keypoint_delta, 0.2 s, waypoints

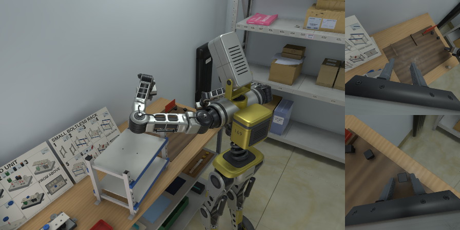R 186 1095 1687, -13 87 48, 97 0 26, 41. L -182 760 1322, -14 84 52, 97 0 25, 43. Base. Camera 1943, -2 55 83, 100 3 0

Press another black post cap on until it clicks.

R499513507497500500497500502 L500500500 B500500500
